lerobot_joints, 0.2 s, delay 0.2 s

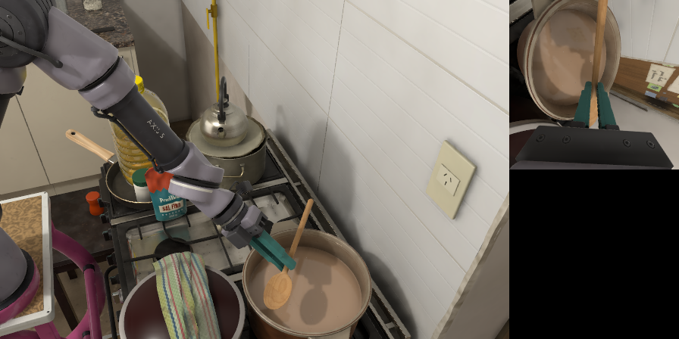R joints 11 24 -1 127 -132 29 -131, 784 -300 1091, 56 -48 -67, 52 -43 74, 10. Camera 528 -789 1803, 27 71 -65, 94 -35 1
{"j1.pos": 11.1, "j2.pos": 23.6, "j3.pos": -0.7, "j4.pos": 127.2, "j5.pos": -131.5, "j6.pos": 29.1, "j7.pos": -130.6, "grip.pos": 13}

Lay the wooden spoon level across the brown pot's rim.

{"j1.pos": 17.9, "j2.pos": 27.3, "j3.pos": 0.7, "j4.pos": 124.6, "j5.pos": -143.0, "j6.pos": 28.6, "j7.pos": -124.1, "grip.pos": 0}
